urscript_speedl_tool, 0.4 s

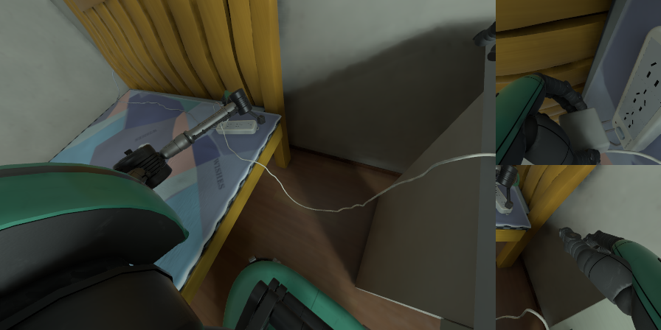R 235 156 126, -5 98 21, -22 -22 95, 23, tips 68 88 86, 31 122 114, 5 130 121, -20 123 115, -44 104 100. L -233 439 581, -77 60 19, -25 -1 -97, 47, tips 17 -14 124, 25 -75 125, 9 -76 125, -10 -43 56, -22 -42 51. Base. Head 39 35. Camera 1012, -25 81 54, 96 29 0

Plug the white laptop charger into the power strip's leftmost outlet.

speedl(in_tool([0.000, 0.000, 0.000, 0.00, 0.00, 0.00]), a=5) # right
rq_move(193) # right
set_thumb([0.000, 0.000, 0.000]) # right
set_index([0.000, 0.000, 0.000]) # right
set_middle([0.000, 0.000, 0.000]) # right
set_ring([0.000, 0.000, 0.000]) # right
set_little([0.000, 0.000, 0.000]) # right
speedl(in_tool([0.013, -0.005, 0.038, 0.01, -0.06, -0.01]), a=5) # left
rq_move(171) # left
set_thumb([0.000, 0.000, 0.000]) # left
set_index([0.000, 0.000, 0.000]) # left
set_middle([0.000, 0.000, 0.000]) # left
set_ring([0.000, 0.000, 0.000]) # left
set_little([0.000, 0.000, 0.000]) # left
set_base([0.000, 0.000, 0.000])
set_head([0.00, 0.00])
